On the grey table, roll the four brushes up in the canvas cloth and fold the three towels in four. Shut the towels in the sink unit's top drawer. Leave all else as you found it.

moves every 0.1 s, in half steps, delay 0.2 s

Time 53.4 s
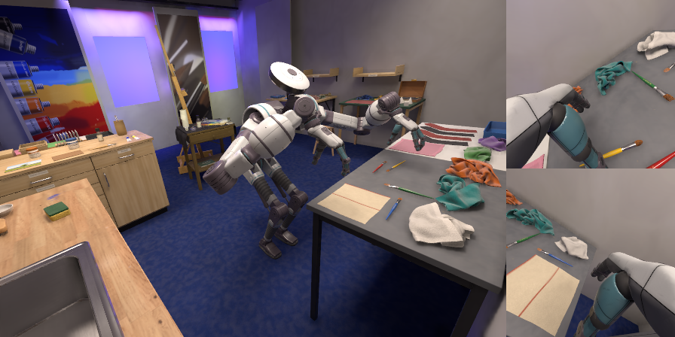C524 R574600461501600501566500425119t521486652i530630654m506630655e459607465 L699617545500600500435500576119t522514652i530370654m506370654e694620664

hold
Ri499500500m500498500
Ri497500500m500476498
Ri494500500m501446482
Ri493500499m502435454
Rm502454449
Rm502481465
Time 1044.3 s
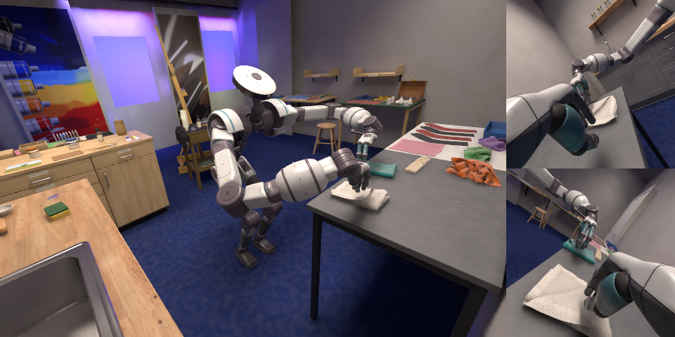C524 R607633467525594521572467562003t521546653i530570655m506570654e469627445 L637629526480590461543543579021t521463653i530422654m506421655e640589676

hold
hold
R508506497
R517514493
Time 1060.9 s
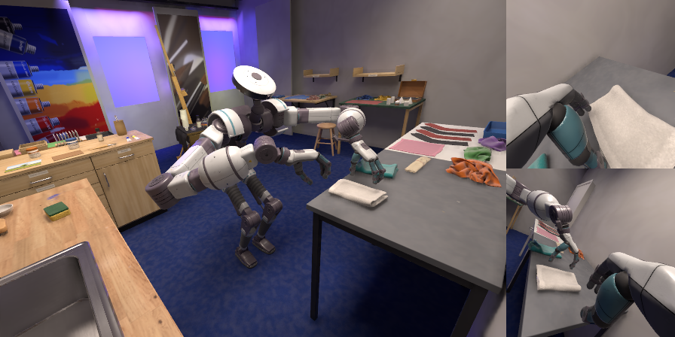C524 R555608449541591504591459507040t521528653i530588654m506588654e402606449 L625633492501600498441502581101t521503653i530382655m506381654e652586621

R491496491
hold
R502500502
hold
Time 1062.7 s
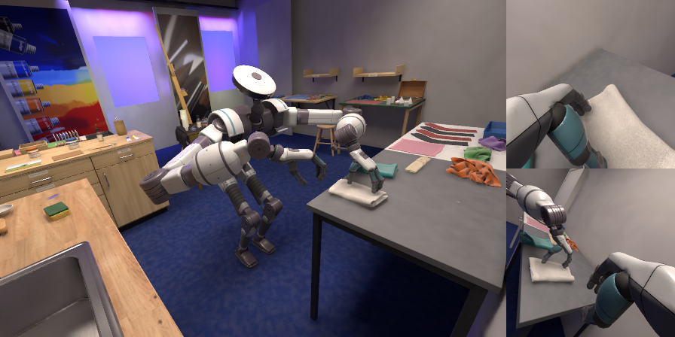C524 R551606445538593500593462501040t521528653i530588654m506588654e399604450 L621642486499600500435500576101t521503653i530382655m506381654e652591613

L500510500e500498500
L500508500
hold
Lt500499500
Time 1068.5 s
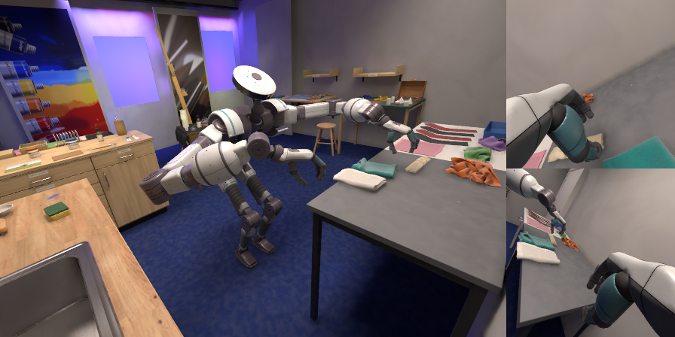C524 R551606445538593500593462501040t521528653i530588654m506588654e399603450 L697619535523596485420528553055t521480653i529404655m506404655e643582671

L593496517495486492500
L593498519495486492500
L593498519497488492500
L593496517497488490500e507500482
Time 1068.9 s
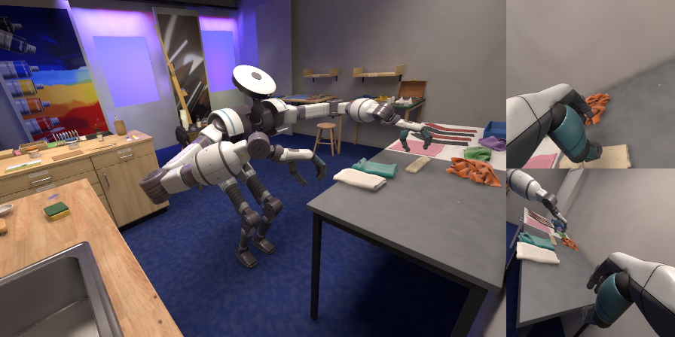C524 R551606445538593500593462501040t521528653i530588654m506588654e399604450 L717618539529594485417533545055t521480653i529404655m506404655e643583670

L593496517497486490500e510498477
L593496517495486492500e510502475
L587498516495488492500e510502475
L571506515496488494500e508502478
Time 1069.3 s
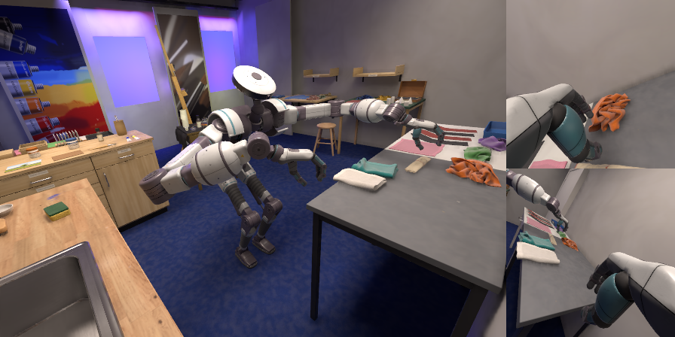C524 R551606445538593500593462501040t521528653i530588654m506588654e399604450 L734618542535593485415538537055t521480653i529404655m506404655e645583666

L557514514498488494500e508508478
L549516512500488494500
L549516510500488496500
L551516512498488496500
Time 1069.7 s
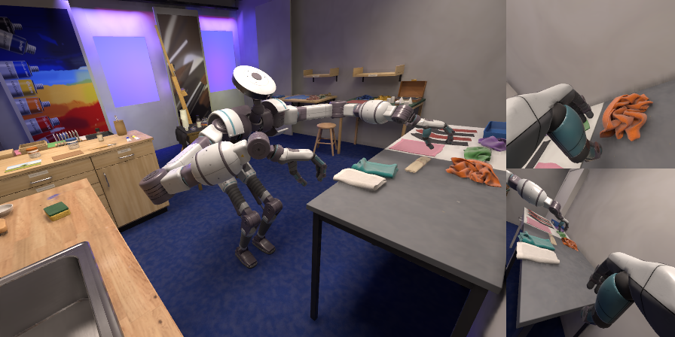C524 R551606445538593500593462501040t521528653i530588654m506588654e399604450 L749619546539591487414541529055t521480653i529404655m506404655e646584662

L545516511498490496500
L526510506
hold
hold
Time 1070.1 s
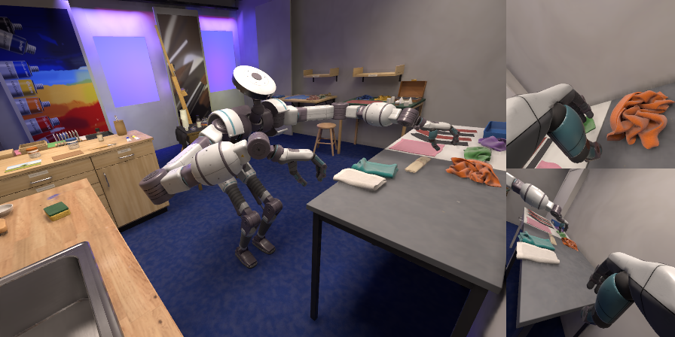C524 R551606445538593500593462501040t521528653i530588654m506588654e399604450 L759622548542590489413543523055t521480653i529404655m506404655e648586657

hold
hold
L504510494498498496500t500499500i500501500m500501500
L505520488499500492500t500496500i500505500m500504500
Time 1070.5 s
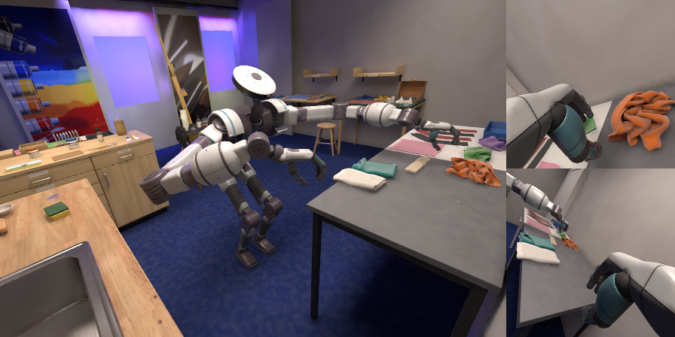C524 R551606445538593500593462501040t521528653i530588654m506588654e399604450 L759622548542590489413544523055t521480653i529404655m506404655e648586656

L505526484499500488500t500493500i500508500m500508500
L505526486497500488500t500490500i500506500m500505500
L505524486497500488500t500496500i500506500m500505500
L505524486497500488500t500497500i500504500m500505500
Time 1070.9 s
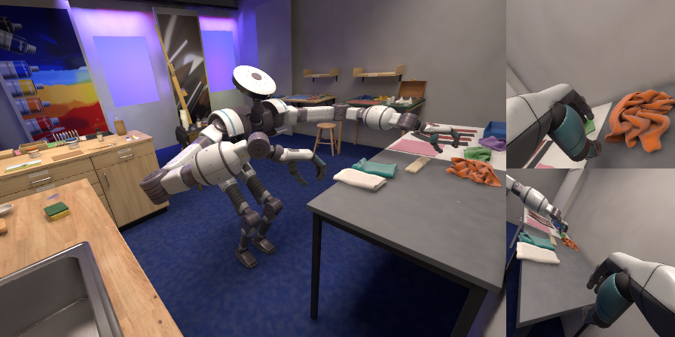C524 R551606445538593500593462501040t521528653i530588654m506588654e399604450 L760626545549586488416550522042t521473653i529411655m506411655e648589655

L507524484497500488500t500501500i500501500m499500500
L507526486497500490500t500495499i500503499m500501499e501512490
L507526486497500490500t500499500i501501500m500502500e501510490
L507524486497500490500m500501500
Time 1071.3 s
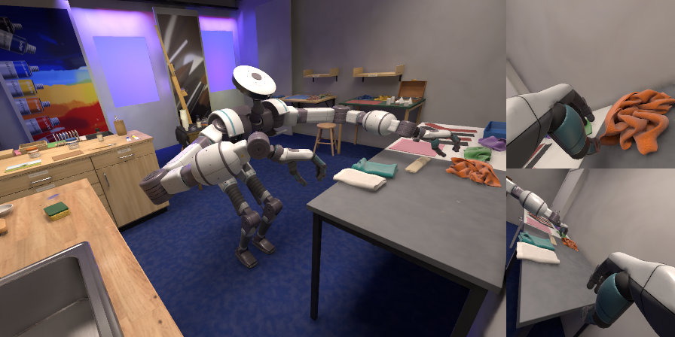C524 R551606445538593500593462501040t521528653i530588654m506588654e399604450 L762631542555582486420557521037t522471653i529414655m506413655e648592653

L511528489t500494499i500505499m500502500
L517524493t500499500i499500500m500501500
L518526495500500498500t500498500i500501500
L518524497t500502500i500497500
